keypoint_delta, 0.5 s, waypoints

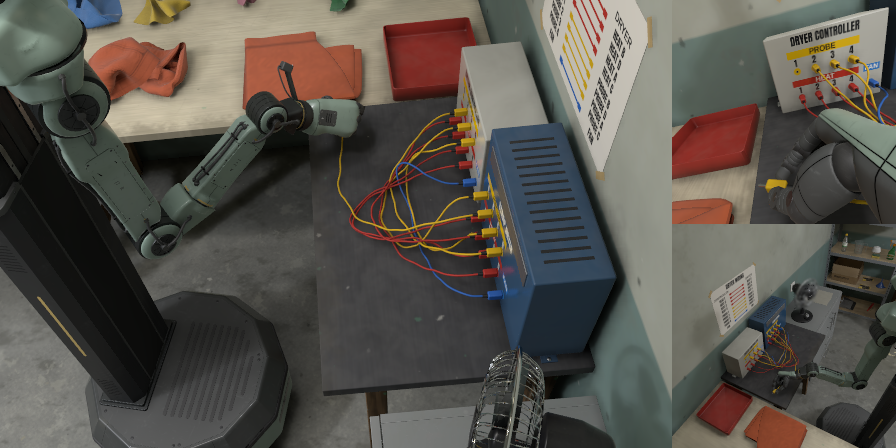R -56 1170 1202, 18 67 72, 96 3 -26, 1, tips 20 41 148, 22 70 149, 8 54 75, -14 52 67. Base. Camera 1222, -6 80 60, 100 7 0

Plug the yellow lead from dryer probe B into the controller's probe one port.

R530481498567499477553498469t502515495i503485495m500500501r500499500 B500500500
